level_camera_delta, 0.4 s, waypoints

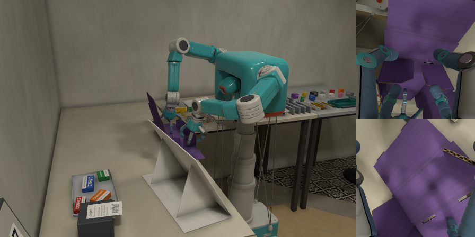R -71 669 1783, -17 87 46, 26 48 -84, 126, tips 0 -86 115, 88 0 113, 0 80 118, -95 0 109. L 56 630 1460, -21 92 33, -26 27 -92, 66, tips 0 40 123, 39 0 123, 0 -40 123, -40 0 123. Base. Camera 1538, 0 34 94, 100 1 0

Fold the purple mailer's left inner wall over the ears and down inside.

R501508501503500499500t500500500i498500502m500506496r509500507 L532520479509462519513t500507500i507500500m500494500r494500500 B500500500
